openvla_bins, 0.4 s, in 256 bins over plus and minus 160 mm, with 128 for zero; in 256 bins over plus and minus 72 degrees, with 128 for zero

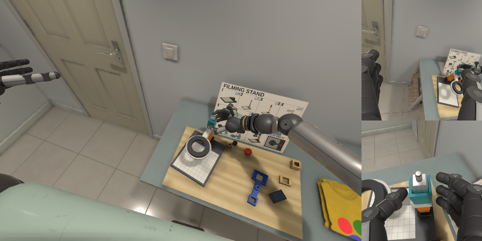R 155 7 795, -66 -2 75, 55 -69 46, 46, tips 0 -32 145, 23 31 147, 0 31 147, -23 31 147. L -387 -129 465, 51 -41 76, 86 23 -46, 126, tips 0 76 145, 23 -74 147, 0 -74 147, -23 -74 147. Base. Camera 1632, 0 -59 -80

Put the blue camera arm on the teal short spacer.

153 136 102 127 127 123 102 128 128 128 128 128 128 128 128 128 128 128 128 128 128 128 128 128 128 255 128 128 128 128 128 128 128 128 128 128 128 128 128 128 128
